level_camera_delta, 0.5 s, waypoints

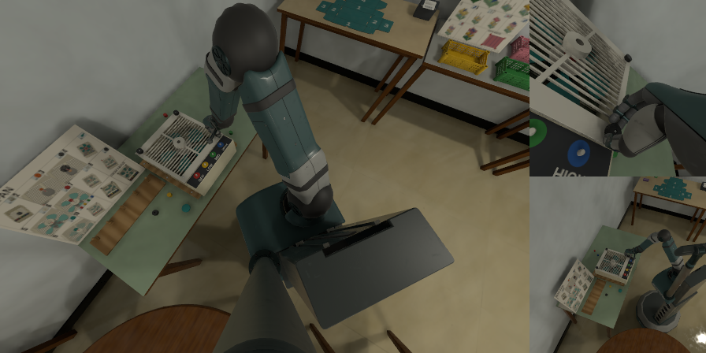R -227 700 488, 5 100 5, -73 0 68, 17, tips 15 32 123, 23 64 123, 6 63 125. Base. Camera 1573, 0 93 36, 100 0 0

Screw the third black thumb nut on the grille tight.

R500500503491520511484t503525491i499494498m500484494 B500500500
